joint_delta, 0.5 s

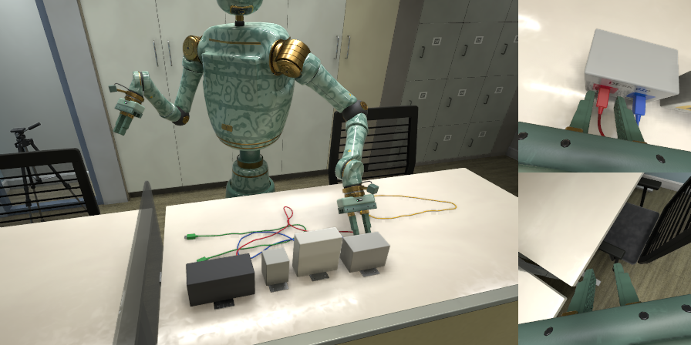R joints 15 14 -3 132 56 -126 57, 466 -261 273, 63 0 -77, 0 -100 0, 27. L joints -40 36 27 99 27 -47 66, 230 633 55, 41 49 -77, 77 -64 0, 29. Torso joints 395. Base. Camera 1019 817 685, -70 -53 -48, -60 80 0

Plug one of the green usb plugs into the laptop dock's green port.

L485530473650544404488497 B500500500
